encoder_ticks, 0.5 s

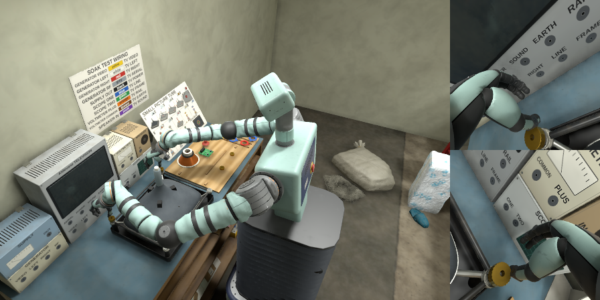R joints 75 13 -45 56 56 -77 54, 663 23 875, 0 0 -100, 96 29 0, 41, tips 12 17 104, 20 71 106, 6 70 105. L joints 58 49 -34 67 65 -76 55, 679 357 875, 0 0 -100, -98 -20 0, 38, tips 11 -20 104, 20 -71 105, 5 -70 106. Torso joints 223. Base. Camera -99 872 1868, 32 -71 -63, -91 -41 0
2897,2192,1542,2684,2681,1171,2667,41,12,17,104,20,71,106,6,70,105,2711,2608,1662,2805,2783,1184,2671,38,11,-20,104,20,-71,105,5,-70,106,223,0,0,2048

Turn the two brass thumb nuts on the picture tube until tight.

2883,2178,1534,2725,2668,1138,2716,54,11,4,104,20,71,106,6,71,105,2671,2645,1678,2851,2796,1187,2672,56,15,-3,105,20,-71,105,5,-71,105,223,0,0,2048
